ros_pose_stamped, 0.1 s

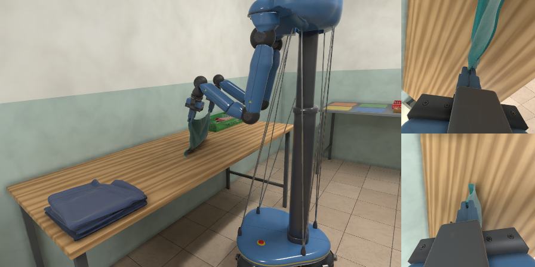R 490 -172 224, 35 -16 -92, -94 -6 -34, 4. L 489 170 226, 35 -5 -94, -94 -1 -35, 5. Base. Camera -91 1417 505, 37 -89 -26, -93 -37 -5
right_pose: {position: {x: 0.4898, y: -0.1721, z: 0.2243}, orientation: {x: -0.704, y: 0.682, z: -0.185, w: 0.065}}
right_gripper: {position: 0.0039}
left_pose: {position: {x: 0.4893, y: 0.1704, z: 0.2257}, orientation: {x: -0.698, y: 0.693, z: -0.143, w: 0.108}}
left_gripper: {position: 0.0055}
base: {forward: 0.0000, left: 0.0000, turn_left: 0.000}

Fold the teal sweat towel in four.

right_pose: {position: {x: 0.4713, y: -0.1726, z: 0.2123}, orientation: {x: -0.703, y: 0.686, z: -0.181, w: 0.059}}
right_gripper: {position: 0.0064}
left_pose: {position: {x: 0.4700, y: 0.1704, z: 0.2123}, orientation: {x: -0.699, y: 0.695, z: -0.137, w: 0.102}}
left_gripper: {position: 0.0070}
